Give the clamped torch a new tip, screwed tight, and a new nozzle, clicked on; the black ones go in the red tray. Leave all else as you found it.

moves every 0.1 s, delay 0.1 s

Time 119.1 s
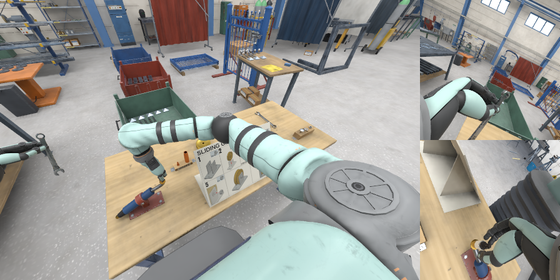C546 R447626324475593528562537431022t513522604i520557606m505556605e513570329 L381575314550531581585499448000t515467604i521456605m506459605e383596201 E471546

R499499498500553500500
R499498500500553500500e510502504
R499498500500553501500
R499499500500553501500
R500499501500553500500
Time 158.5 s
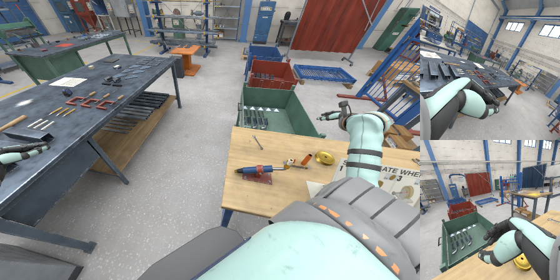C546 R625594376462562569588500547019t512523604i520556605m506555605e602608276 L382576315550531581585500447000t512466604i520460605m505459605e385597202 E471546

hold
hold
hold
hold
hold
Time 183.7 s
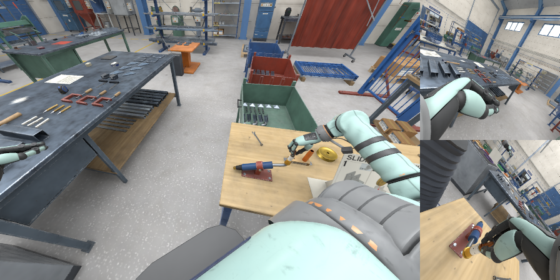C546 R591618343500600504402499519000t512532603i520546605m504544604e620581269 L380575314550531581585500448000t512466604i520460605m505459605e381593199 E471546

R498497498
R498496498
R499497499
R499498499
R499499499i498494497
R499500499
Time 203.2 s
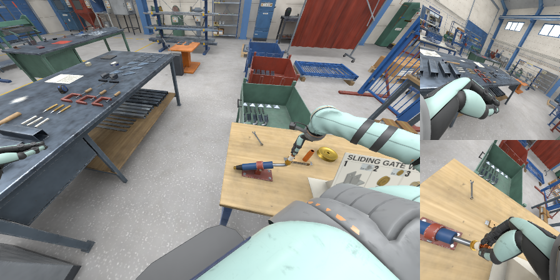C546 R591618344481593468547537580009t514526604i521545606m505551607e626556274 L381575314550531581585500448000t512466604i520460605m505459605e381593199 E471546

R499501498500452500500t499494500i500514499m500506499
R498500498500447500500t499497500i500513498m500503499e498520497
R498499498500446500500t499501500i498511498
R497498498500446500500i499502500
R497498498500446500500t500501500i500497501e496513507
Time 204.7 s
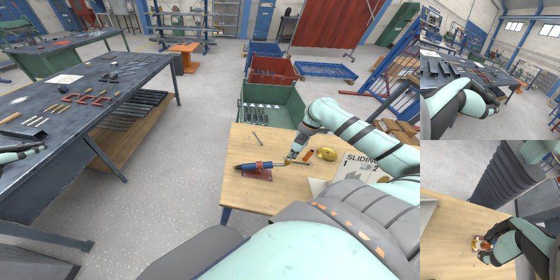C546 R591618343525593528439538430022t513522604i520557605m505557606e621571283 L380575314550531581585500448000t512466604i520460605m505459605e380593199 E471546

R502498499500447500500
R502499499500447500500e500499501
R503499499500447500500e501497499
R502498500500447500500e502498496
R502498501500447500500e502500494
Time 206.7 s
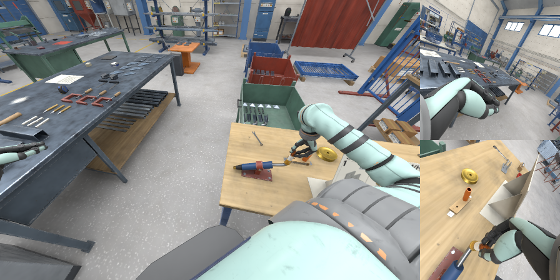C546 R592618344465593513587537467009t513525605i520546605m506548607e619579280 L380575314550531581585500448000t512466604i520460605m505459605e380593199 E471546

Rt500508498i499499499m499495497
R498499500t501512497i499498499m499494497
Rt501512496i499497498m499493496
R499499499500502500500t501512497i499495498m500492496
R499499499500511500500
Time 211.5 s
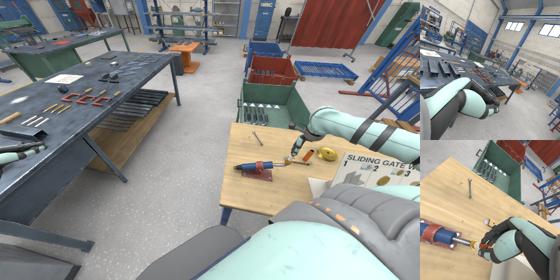C546 R592618344479593469553537576009t514527605i521547605m506550607e625555275 L380575314550531581585500448000t512466604i520460605m505459605e381593199 E471546

R499499498500478500500t500496500i500503500m500504500
R499499499500464500500t500494500i500509500m500509500
R498500499500452500500t499497500i500510500m499507499
R497500499500447500500i499510500m499503499e498520497
R497498499500446500500i499505500
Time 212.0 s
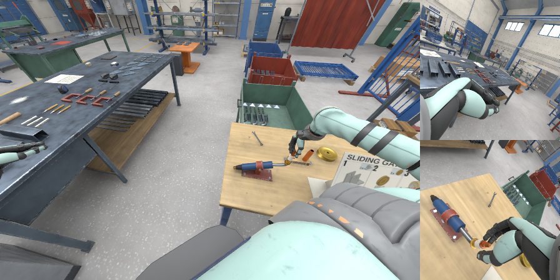C546 R591619344502593462497538593024t513521605i521557605m506558606e625561273 L380575314550531581585500448000t512466604i520460605m505459605e380593199 E471546

R497498499500446500500i499499500m500499500
R498498498500446500500e496512507
R498499497500447500500
R498499497500447500500
R499498497500446500500e496505512
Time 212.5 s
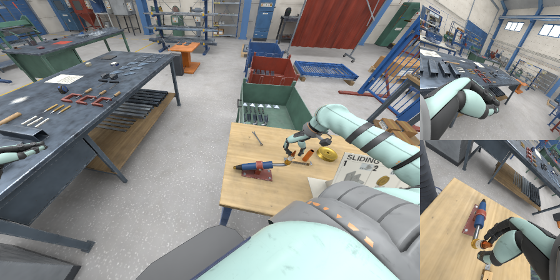C546 R591619343533593482419537545023t513521605i520557605m506557606e623569275 L380575314550531581585500448000t512466604i520460605m505459605e380593199 E471546

R500498497500446500500
R500499497500447500500
R501498497500447499500e496502512
R501498497500446499500
R501499497500447500500
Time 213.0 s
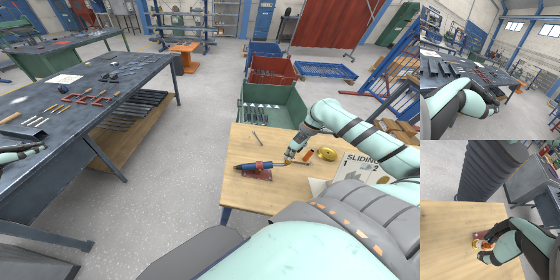C546 R591618343532593520421538452023t513521605i520557605m506557606e621571281 L380575314550531581585500448000t512466604i520460605m505459605e380593199 E471546

R502498497500447500500e497502507
R503498498500447500500
R502498499500447500500
R502499499500447499500
R502499499500447499500e501497499
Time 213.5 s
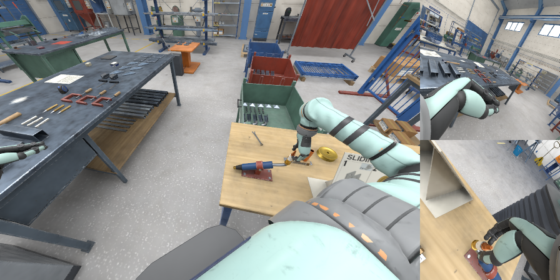C546 R591618343500593538501538407023t513521605i520557605m506557606e620572285 L380575314550531581585500448000t512466604i520460605m505459605e380593199 E471546

R502498500500447500500e503493497
R502498500500447500500e502500494
R502498500500449500500
R501498500500458500500
R500499501500470500500
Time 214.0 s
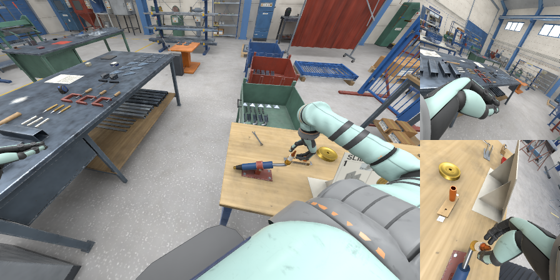C546 R592618343469593520578537450023t513521605i520557605m506557606e620574282 L380575314550531581585500448000t512466604i520460605m505459605e381593199 E471546

R500499500500484500500
hold
hold
Rt500504500i500498500m500497500
Rt500506500i500495500m500494500
Rt500506500
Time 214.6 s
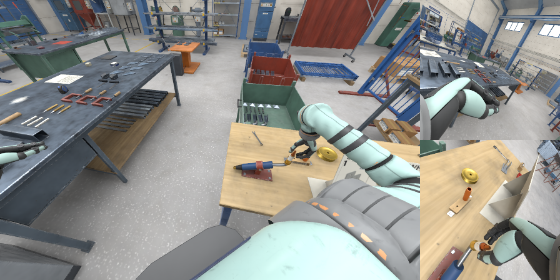C546 R592618343465593513587537467022t513522605i520557605m506556606e619579280 L380575314550531581585500448000t512466604i520460605m505459605e381593199 E471546

Rt500506500i500495500m500494500
Rt500506500i500495500m500494500
Rt500501499i500495500m500494499
Ri500495500m500493499
Ri500495500m500492499
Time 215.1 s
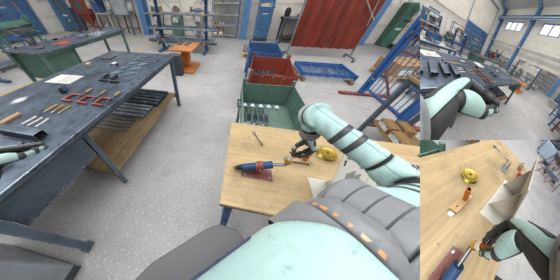C546 R592618343465593513587537467009t513527605i520549605m506549606e619579280 L380575314550531581585500448000t512466604i520460605m505459605e381593199 E471546

Ri500494500
Rt500505499i500499499m499496498
Rt501510497i499498498m499495496
Rt501515496i499497498m499493496
R499499500500502500500i499496498m499492496
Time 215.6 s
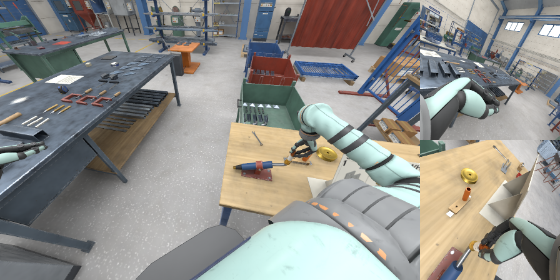C546 R592618343465593513587537467008t513526605i520545605m506547607e619579280 L380575314550531581585500448000t512466604i520460605m505459605e380593199 E471546

R499499499500511500500
R499499499501523500500
R498499499501538500500t501511497m499493496
R498499499500549501500t502512496m500492496
R498499499500553501500
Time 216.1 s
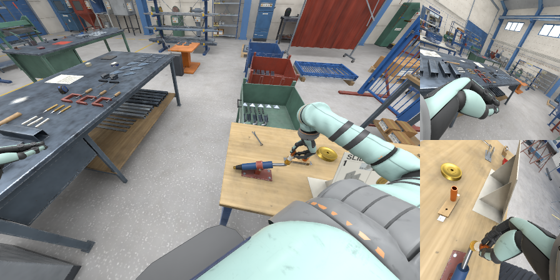C546 R592618343472593525570537439007t512527605i520545605m505548606e621571283 L380575314550531581585500448000t512466604i520460605m505459605e380593199 E471546

R498499500500554500500e501482507
R498499501500554500500
R499499502500554500500
R500499502500554500500
R500499502501554500500e502497495
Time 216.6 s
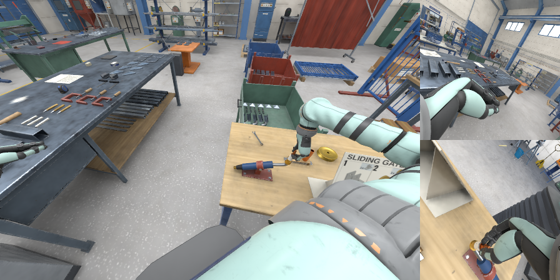C546 R591618343506593536484537408007t512528604i520546605m506549606e622560286 L381575314550531581585500448000t512466604i520460605m505459605e381593199 E471546

R501499502501554499500
R502499502500554500500
R503500502500554500500i498493497
R503500502500554499500
R504500502500554499500
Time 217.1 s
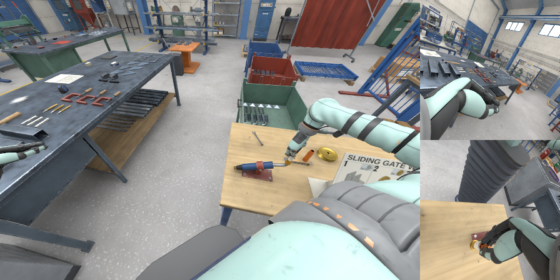C546 R591618343535593513413537467007t512529604i521547605m506550606e624558283 L381575314550531581585499448000t512466604i520460605m505459605e381593199 E471546

R505500501501554500500
R505500500501554499500
R505500500500554499500e503493490
R506500499500554500500e503499488
R506500498500554500500e502504490
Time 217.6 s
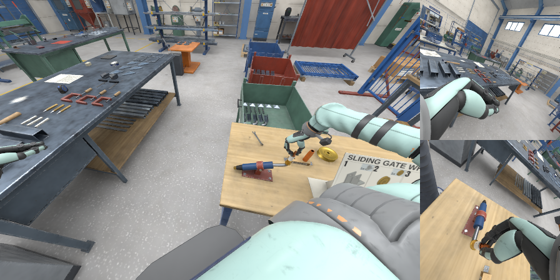C546 R591618344529593476428538558007t513529604i521547605m506550606e625554277 L381575314550531581585500448000t512466604i520460605m505459605e381593198 E471546

R505500498500554499500e501506493
R505500497500554499500e500508496
R505500497500554500500e500503498
R504500496500552500500e499498503
R503500496499542499500e499500504
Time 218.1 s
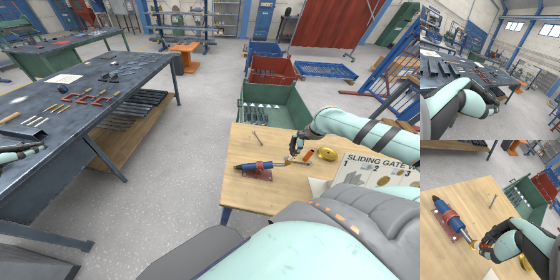C546 R591618344494593463513537592007t513529604i521547605m506549606e626557273 L381575314550531581585500448000t512466604i520460605m505459605e381593198 E471546

R502499496499530499500
R501499496500517500500
R501499497
hold
hold
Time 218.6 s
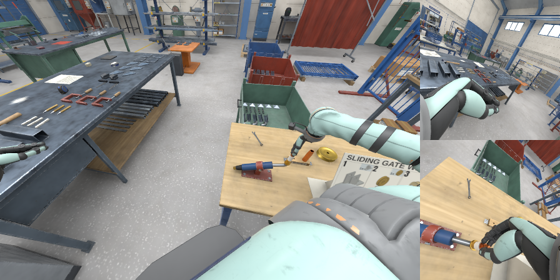C546 R591619344478593470554537575007t513528604i521547605m506549606e625556275 L380576314550531581585500448000t512466604i520460605m505459605e381593199 E471546

R500498498500500500500
hold
hold
hold
R500498499500500500500
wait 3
Rt500510497m499492497
R500498498499499500500t500505499i499497499m499496499
R500499497499498500500t501500500i500501500m500501500
Rt500499500
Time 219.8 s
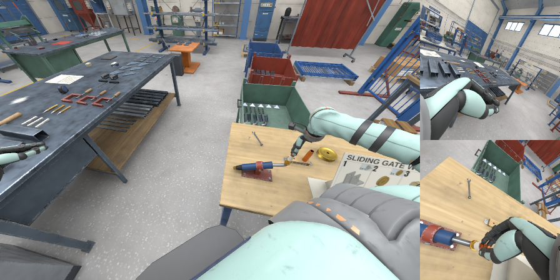C546 R591619344478593470554537576008t513527604i520547605m506549607e625556275 L380576314550531581585500448000t512466604i520460605m505459605e381593199 E471546

R500499497500497500500t500498500i500502500m500502500
R500499498500489500500t500498500i500502500m500503500
R499499499500478500500t500496500i500503500m500504500
R498499499500464500500t500495500i500509500m500509499
R498499499500452500500t499497500i500509500m500506499
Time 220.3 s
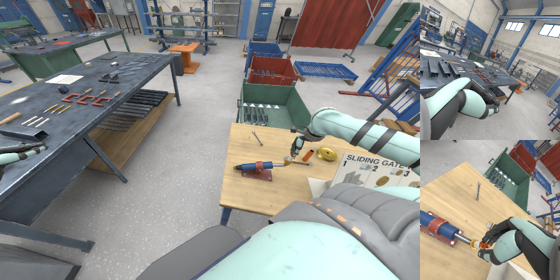C546 R591619344487593465532537587015t513524604i521550605m506553606e625558274 L380576314550531581585500448000t512466604i520460605m505459605e381593199 E471546

R498499499500447500500i499509500m500503499e498519497
R497499499500447500500i499504500
R497499499500447500500i499499500
R498498498500446500500i500497500e496512507
R498498498500446500500
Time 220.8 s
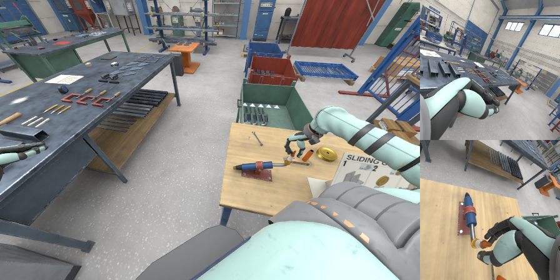C546 R591619344523593470444538574024t513522604i520558605m506557605e624566274 L380575314550531581585500448000t512466604i520460605m505459605e381593199 E471546

R498498497500446500500
R499498497500446500500e496506512
R499499497500447500500
R500499497500447500500
R501498496500446499500
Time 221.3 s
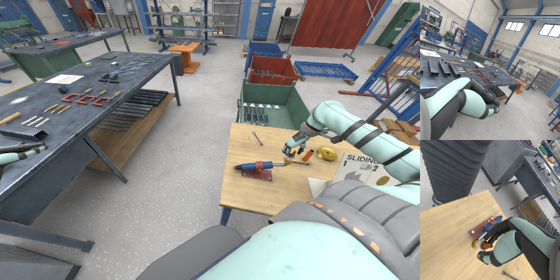C546 R591619343537593504408537489023t513522604i520557605m506557605e622570279 L380575314550531581585500448000t512466604i520460605m505459605e381593199 E471546

R501498497500447499500e496502510
R501498497500447500500
R502499497500447500500
R502499498500447500500e498504504
R502498499500447500500
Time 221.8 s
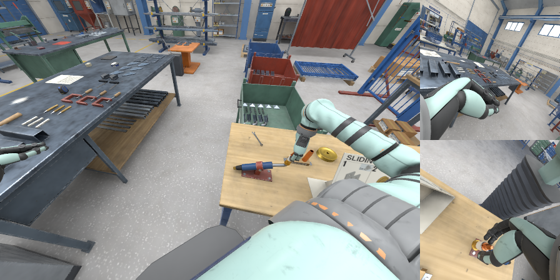C546 R591619343515593535463538415023t513522604i520557605m506557605e620571284 L380576314550531581585500448000t512466604i520460605m505459605e381593199 E471546

R502498499500447500500e500501500
R503498499500447500500e501497499
R503498500500447500500e502496497
R502499500500447500500
R501499501500448500500
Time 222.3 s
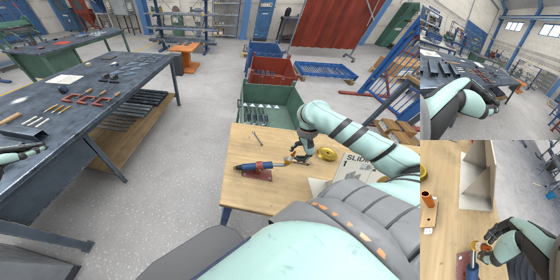C546 R592619343478593530554537425023t513522604i520557605m506557605e620571284 L380575314550531581585500448000t512466604i520460605m505459605e381593199 E471546

R501498501501458500500
R501498500501471500500
R500499500500484499500
hold
hold
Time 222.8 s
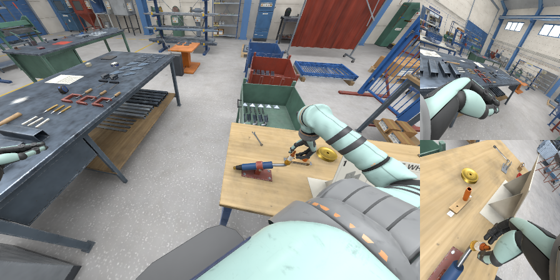C546 R592619344465593513587537467023t513522604i520557605m506557605e618581280 L380575314550531581585500448000t512466604i520460605m505459605e381593199 E471546

Rt500503500i500498500m500497500
Rt500505500i500496500m500495500
Ri500496500
Rt500505500i500496500m500495500
Rt500505500i500496500m500495500
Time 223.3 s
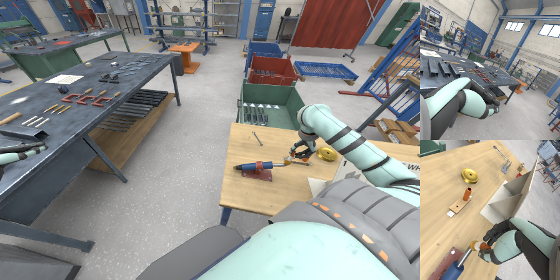C546 R592619344465593513587537467015t513526605i520553605m506553605e618581280 L380575314550531581585500448000t512466604i520460605m505459605e381593199 E471546

Rt500499500i500496500m500495500
Ri500495500m500495500
Ri500495500m499500499
Ri500495500
Ri500495500
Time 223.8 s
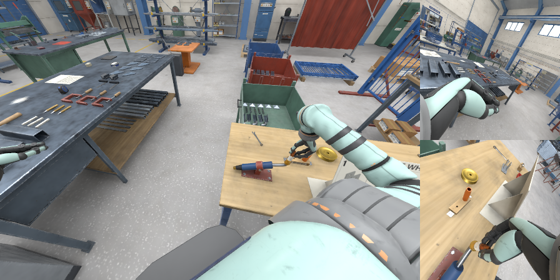C546 R592619344465593513587537467011t513525605i520546605m505549605e618581280 L380575314550531581585500448000t512466604i520460605m505459605e380593199 E471546

Rt500505499i499499499m500497499
Rt501509498i499498498m500495499
R499498498500502500500
R499498498500511501500t501509498m500494499
R499499498500523501500i499497499m500494498
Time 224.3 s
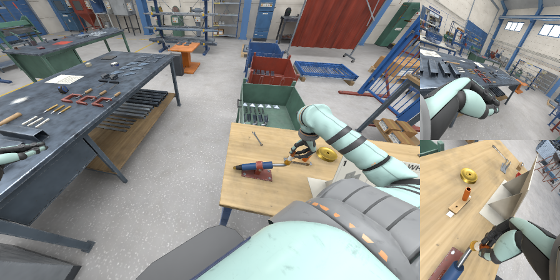C546 R592619343466593514586537464008t513527605i520545605m505550605e618581280 L380575314550531581585500448000t512466604i520460605m505459605e381593199 E471546

R498499498500538500500
R498499498500549500500t500510497e505474509
R497499498500553500500t501511496i499496498
R497499499500554500500t501512496i499495498m499493497
R498499500500553500500e501488504
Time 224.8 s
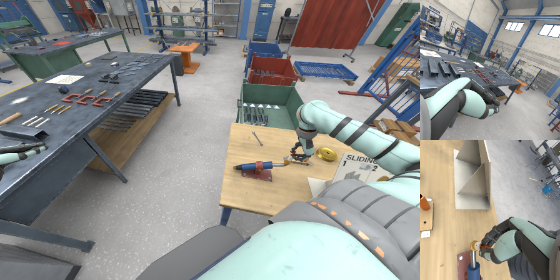C546 R591619343488593535531537413008t513527604i520546605m505549606e621568285 L380576314550531581585500448000t512466604i520460605m505459605e381593199 E471546

R498499501500553500500
R498499501501554500500t502511497m500493497
R499499502501554500500
R500499503500554500500
R500499503500554500500e503501491
